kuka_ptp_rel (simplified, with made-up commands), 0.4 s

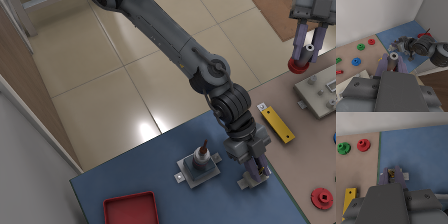R joints 16 -7 -26 53 14 -27 8, 610 -45 54, 70 10 -71, 14 -99 0, 17. L joints -9 24 -11 118 -39 -34 30, 463 113 260, 63 -54 -56, -65 -76 0, 24. Torso joints 601. Camera 697 -345 914, -36 19 -91, 47 88 0

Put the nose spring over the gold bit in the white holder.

R: GRIP(30.2)
L: GRIP(0.0)
